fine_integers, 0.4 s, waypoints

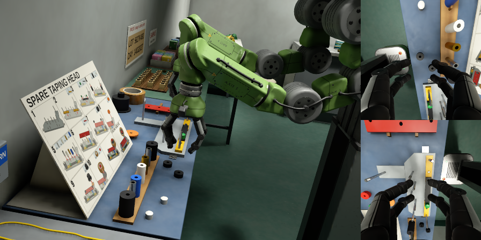R 486 -117 132, 1 1 -100, -100 -3 -1, 29, tips 18 -23 147, 18 22 146, -18 23 146, -18 -23 146. L 441 233 103, 1 0 -100, 99 -14 1, 43, tips 18 30 147, 18 -29 146, -18 -29 147, -18 30 147. Base. Camera 389 1160 525, 7 -93 -35, -98 -12 13
48610,-11652,13231,-22512,21745,54,2927,1838,-2282,14656,1842,2245,14639,-1842,2272,14640,-1842,-2266,14640,44052,23299,10325,23659,20639,94,4281,1837,2972,14654,1842,-2910,14643,-1842,-2918,14661,-1842,2959,14673,0,0,0

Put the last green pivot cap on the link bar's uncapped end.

49563,-10772,12838,-22609,21826,78,2884,1838,-2288,14653,1842,2223,14635,-1842,2282,14635,-1842,-2279,14635,44942,24126,9664,23663,20647,-104,4280,1836,2995,14650,1842,-2903,14629,-1842,-2879,14639,-1842,2897,14655,7313,5569,14
